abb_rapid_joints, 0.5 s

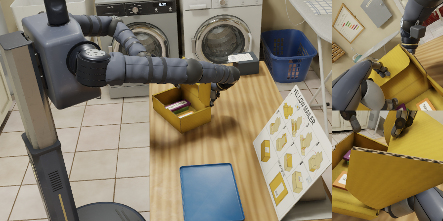R joints 76 14 -114 38 -32 57 105, 606 -78 58, -21 3 -98, 18 98 -1, 15, tips 15 32 125, 24 62 125, 6 62 126, -10 40 66, -22 39 60. L joints 71 19 -99 112 8 -89 98, 524 -19 181, 38 -2 -93, -92 5 -38, 57, tips 15 -14 124, 24 -84 125, 7 -89 123, -10 -39 64, -21 -39 57. Torso joints 755. Base. Camera -311 -1394 1084, 40 74 -55, 86 -51 -7
T_ROB_R: MoveAbsJ [75.7,13.8,-114.4,38.5,-32.1,56.9,105.2], vmax, fine, tool0;
T_ROB_R: g_MoveTo 15.3;
T_ROB_R: Set_thumb [15.2,31.6,124.5];
T_ROB_R: Set_index [23.6,61.8,125.2];
T_ROB_R: Set_middle [6.2,62.0,125.6];
T_ROB_R: Set_ring [-9.9,39.9,65.9];
T_ROB_R: Set_little [-21.6,39.2,60.1];
T_ROB_L: MoveAbsJ [70.8,18.7,-99.3,112.0,8.1,-89.0,97.7], vmax, fine, tool0;
T_ROB_L: g_MoveTo 57.4;
T_ROB_L: Set_thumb [15.1,-14.4,124.2];
T_ROB_L: Set_index [23.8,-84.3,124.7];
T_ROB_L: Set_middle [6.6,-89.4,122.9];
T_ROB_L: Set_ring [-9.6,-39.2,63.7];
T_ROB_L: Set_little [-21.5,-39.1,57.2];
Set_torso [755.2];
Set_base [0.0,0.0,0.0];

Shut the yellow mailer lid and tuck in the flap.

T_ROB_R: MoveAbsJ [75.6,13.7,-114.3,38.4,-32.2,56.8,105.1], vmax, fine, tool0;
T_ROB_R: g_MoveTo 15.5;
T_ROB_R: Set_thumb [15.3,31.4,124.6];
T_ROB_R: Set_index [23.6,61.6,125.3];
T_ROB_R: Set_middle [6.1,62.1,125.7];
T_ROB_R: Set_ring [-9.9,39.9,65.7];
T_ROB_R: Set_little [-21.3,39.2,59.8];
T_ROB_L: MoveAbsJ [77.2,19.4,-90.4,115.6,27.5,-92.5,90.8], vmax, fine, tool0;
T_ROB_L: g_MoveTo 51.9;
T_ROB_L: Set_thumb [14.8,-14.1,124.2];
T_ROB_L: Set_index [23.7,-79.1,125.5];
T_ROB_L: Set_middle [7.1,-83.0,125.8];
T_ROB_L: Set_ring [-9.6,-40.2,65.8];
T_ROB_L: Set_little [-21.4,-39.1,58.7];
